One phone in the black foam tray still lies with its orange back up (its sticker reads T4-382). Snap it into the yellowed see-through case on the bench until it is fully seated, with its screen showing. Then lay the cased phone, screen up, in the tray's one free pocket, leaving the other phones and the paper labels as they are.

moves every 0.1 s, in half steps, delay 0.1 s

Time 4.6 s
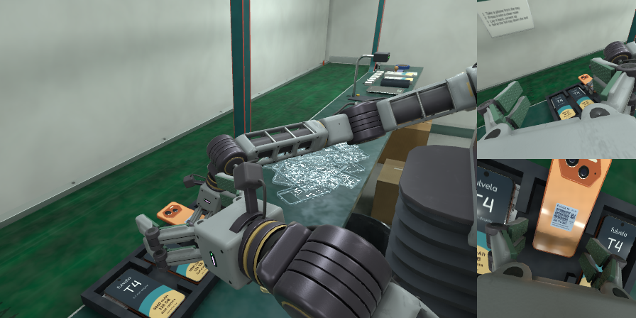C525 R473632425472595515546500589100e580576461 L479564342435517574574490567112e595611273

hold
R503498500500502500464
hold
hold
hold
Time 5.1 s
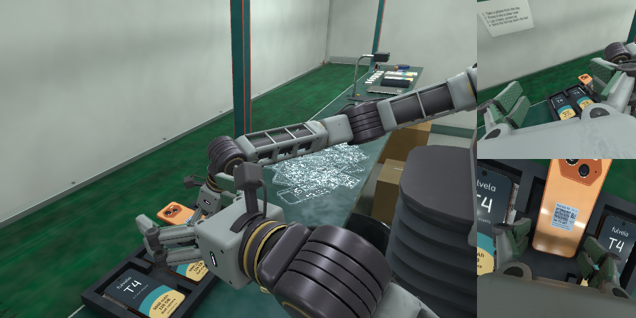C525 R473632424471595515547500588079e580576461 L479564342435517574574490567112e595611273

R503500505500500500500
hold
L503496500
hold
hold
R502498503
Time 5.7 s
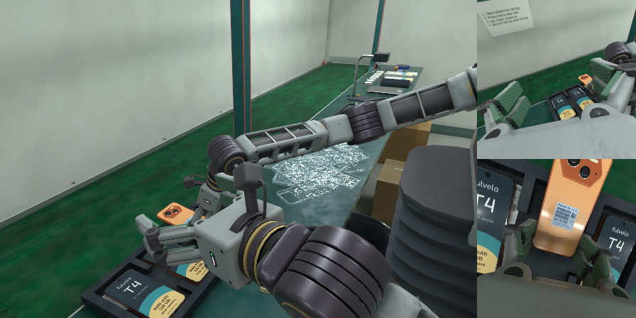C525 R473632425472595514547501589078e580576461 L479564342435517574574490567112e595611273

hold
R502496503
R502484503
R502470503
R502460499
R502460499
R503472498501500502500
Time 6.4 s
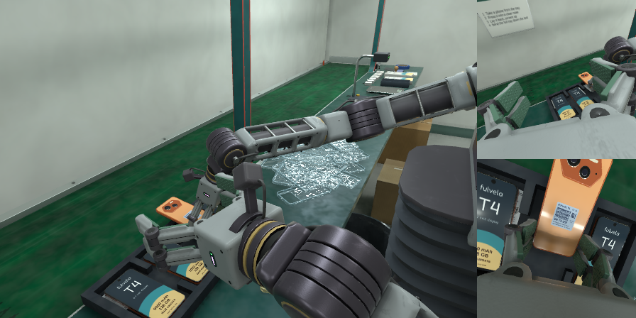C525 R473626425472595514547500588078e580574462 L479564342435517574574490567112e595611273

hold
hold
hold
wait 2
R504494502
R504492502
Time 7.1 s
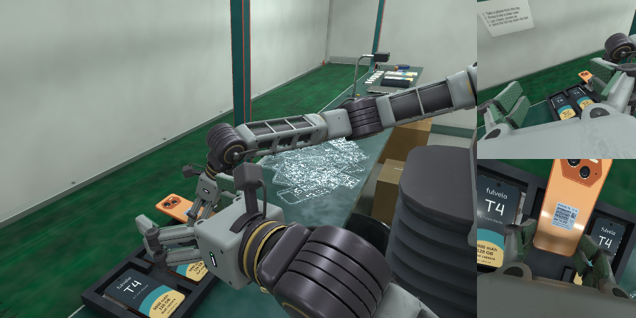C525 R473625425472595515547500588078e580574463 L479564342435517574574490567112e595611273

hold
hold
hold
R510474500495498506500 L502494513501506494500
R519450499489496512500 L502492528502514489500
R524434500484494516500 L502490540503522483500
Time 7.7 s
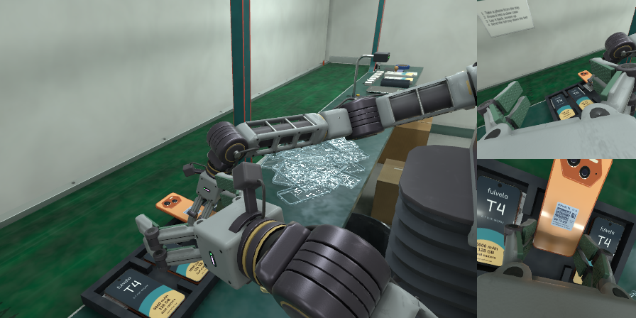C525 R475621425469594512546504589078e582574468 L479564344438518576575488565112e591610272

R528428498481492518500e535518553 L500488549503526480500
R529432496479492522500 L499488550502526479500
R530444498479492522500 L500488549504526478500
R532452497478492521500 L500488549504528478500
R532456497478492521500 L500488549502528479500
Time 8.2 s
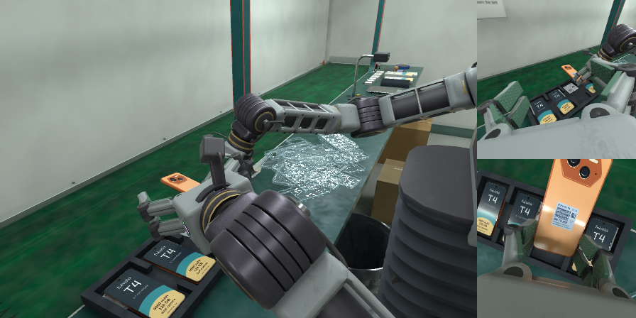C525 R482605425452587493537527589078e593580482 L478561357462525589584470545112e572603267

R530460498479492522500 L500488549502526479500
R532460500479492522500 L500486549504526478500
R532460500479492522500 L500486549504526478500
R530460498476492522500 L500488549504526478500
R530460498476492522500 L500488549505526479500
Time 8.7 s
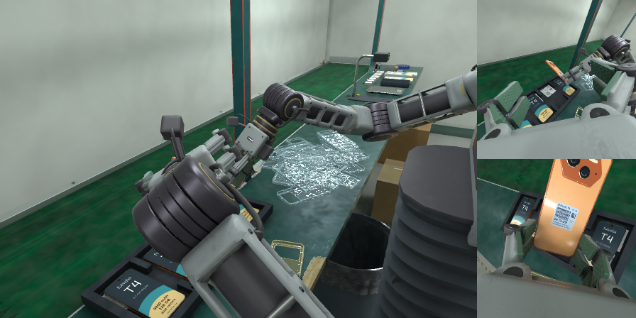C525 R490595425437573473523551583078e607588492 L477559370491527596584451522112e553593268

R532460500479492522500 L502486548505526479500
R532460500479492522500 L501486546504526478500
R532460500479492522500 L501488546502526479500e437470532
R532460500479492522500 L499488547503526480500e440476540
R530462498479492522500 L499486547505524479500
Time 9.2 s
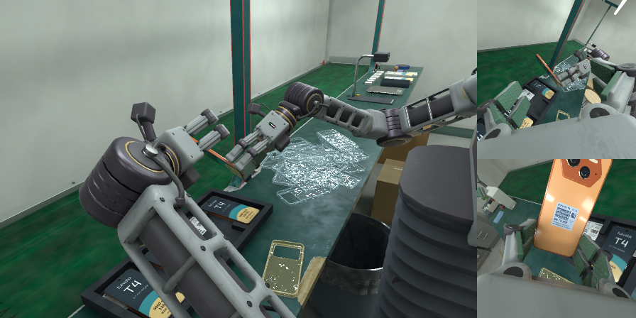C525 R498585425427552455505569572078e622595497 L476557383521522595575434499112e536586276

R530462498479494522500 L501486546504524478500
R532460500479494522500 L501488546504526478500
R532460500479492522500 L501488550503526480500
R532460500479492522500 L504486554503526480500
R532458500479492522500 L510484559504526478500
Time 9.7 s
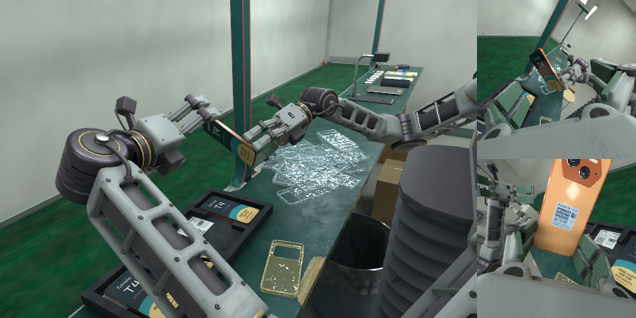C525 R506575424423526442485581557077e634600498 L475554396547512587557421479112e523586295

R533458501479492522500 L516486564504524478500
R533458501477492523500 L530488574503520483500
R532460500479492522500 L545492578502514489500
R529464499481494518500 L550494570501508494500
R522472499486496515500 L544496552
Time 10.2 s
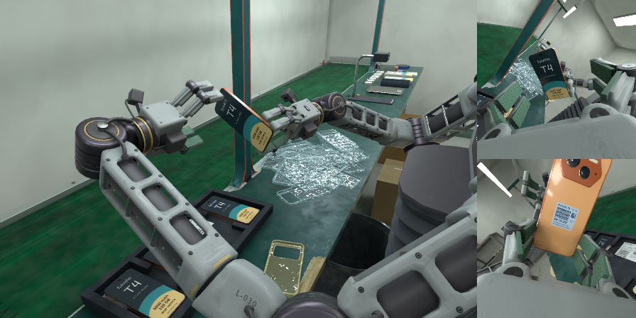C525 R514565425425499434465585539077e644603497 L482552415564500577538413468112e519588313

R514482500491498509500 L527496528
R506490498498498504500
L502498499
hold
hold
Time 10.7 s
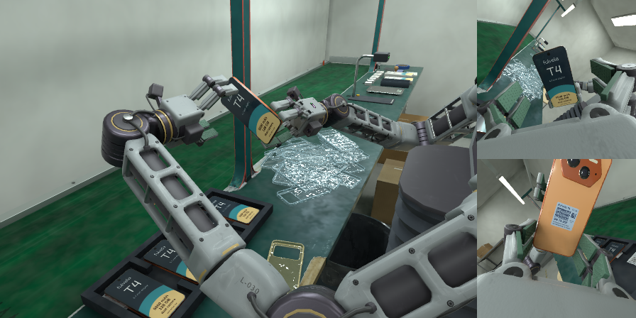C525 R516562425426492433460585534077e646604496 L487552421565500576538413468112e519589314

hold
L504494499
R505498497 L506492498
hold
hold
hold
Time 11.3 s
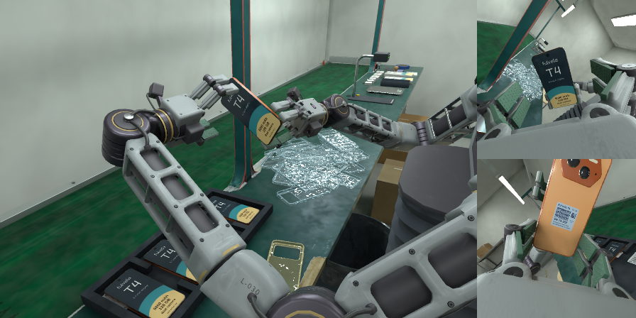C525 R516562424426492433460585534077e646605496 L487551421564500577538413468112e519589313

L514502512500500500486
L526506526
L534506537500498497500
L537504542
L537502538
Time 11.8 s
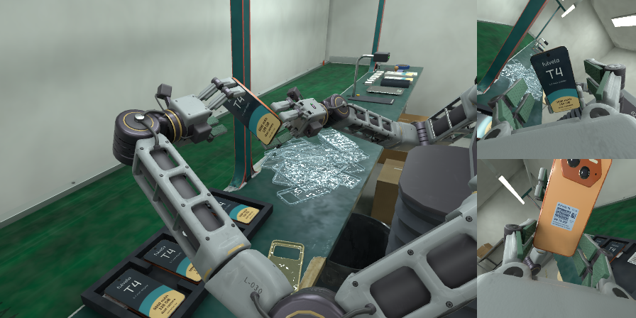C525 R516563424426492433460585534077e646605496 L491552425564499577538413468098e520590315

L528498529
L518496519
L510498507
L504498502
hold
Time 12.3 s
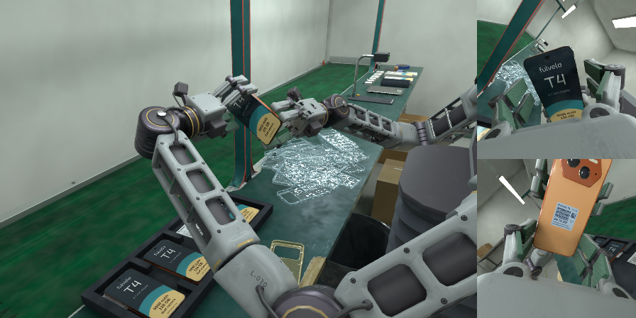C525 R516562425426492433460585534077e646605496 L497553432564499577538413468098e521592317

R502496499 L503496500500500500466
hold
hold
hold
hold
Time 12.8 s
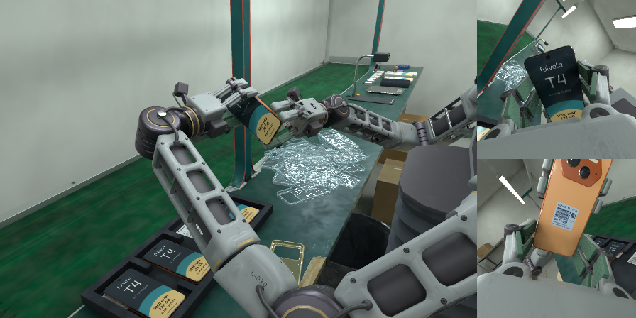C525 R516562425426492433460585534078e646604496 L497553433564499577537413468077e521592318

hold
hold
hold
R502496499499500498526
hold
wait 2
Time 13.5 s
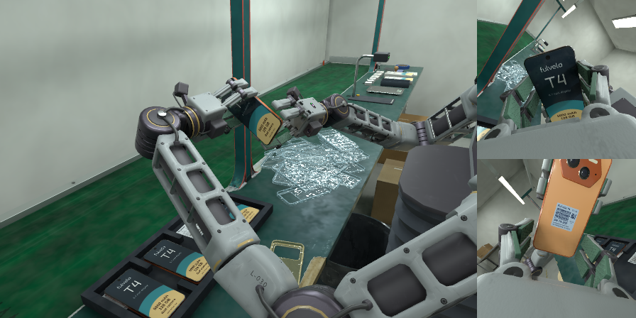C525 R516562424426492433461586533101e645604496 L497553433564499577538413468078e521592318

hold
hold
R513498508 L494496487500500503500
R531500522 L478498469495500506500
R548502540 L472504454490500514500
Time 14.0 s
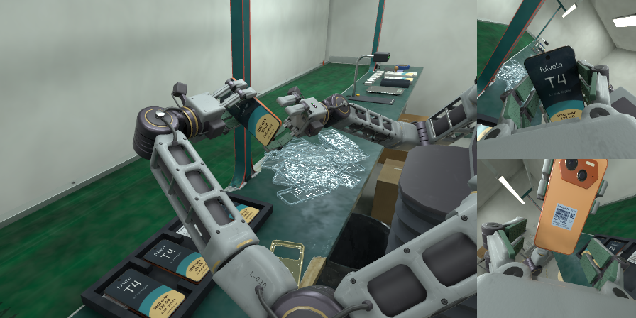C525 R518563427426492433461586534104e649604497 L494553430564502577539413469078e520591316

R560502553 L479518449486502522500
R565502557507498500500 L496530456484504529500
R561502555519498496500 L514538468482506530500
R549502546526498492500 L524542478482506530500
R537502535527496490500 L526542482482506530500e498490484
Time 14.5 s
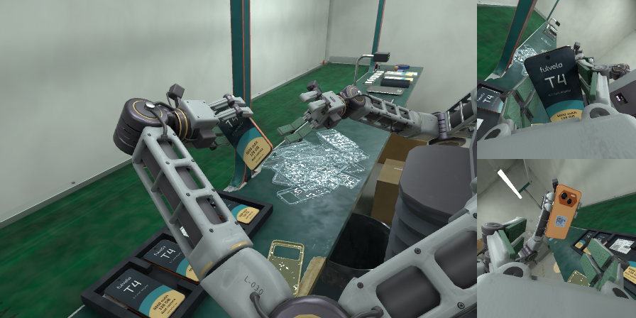C525 R533564440426503432463582543104e667596505 L494562419562529573560422480078e518585306

R526500526530494491500e507456531 L527544483482508530500
R519498521530496491500 L526544482482508530500
R516498516530496491500 L526542482482506530500
R515500511530496491500 L527542479482506530500
R514498512530496491500 L528544478482508530500
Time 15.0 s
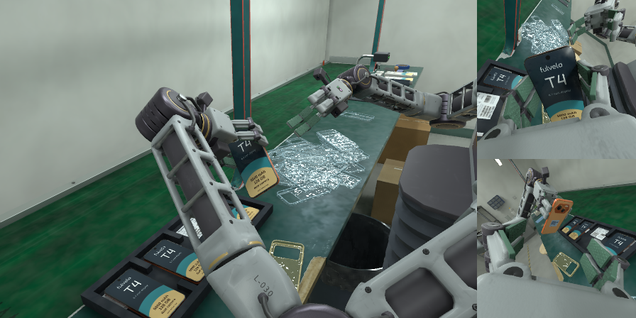C525 R538565446430528434468570564104e668583513 L501575415554557562579439487078e518582300

R514498512530496491500 L528544480481510528500
R514498512532496490500 L526542482481510528500
R512498511530496491500 L526542482481510528500
R512500511530496491500 L527542479481510528500
R512498511530496491500 L529542479480510527500
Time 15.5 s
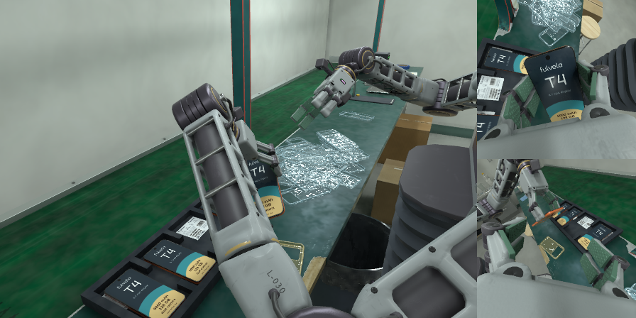C525 R541566449436551443471552580104e664575517 L508588410540580545591461489078e518579296

R512498511529496489500 L529542479480510527500
R514498512531498488500 L527544479477512526500
R514498512532498490500 L527544479477512526500
R511498512530496491500 L528546480477512526500
R512498511530496491500 L528548480478512525500
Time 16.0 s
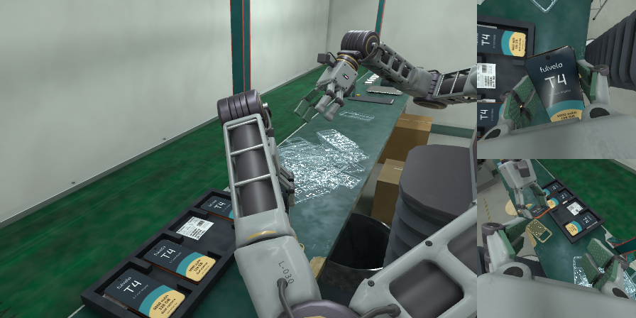C525 R544566453442571459472530591104e656569520 L515601405522595524597481485078e518577296

R512498511530496491500 L526552482478512525500
R512498511530496491500 L522564482477512523500
R512498511531496488500 L515580487479512522500
R512498511527496490500 L510582490483510517500
R509498509524498493500 L507570495486506512500
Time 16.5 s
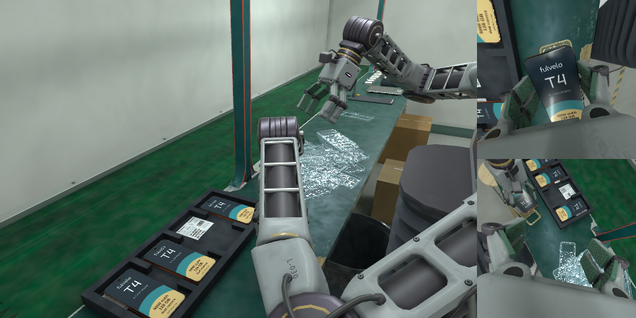C525 R547567456450584479471506595104e647564521 L520621401503600504597498476078e518580299

R508498504515498494500 L503546498493502507500
L502518499
hold
hold
hold
hold
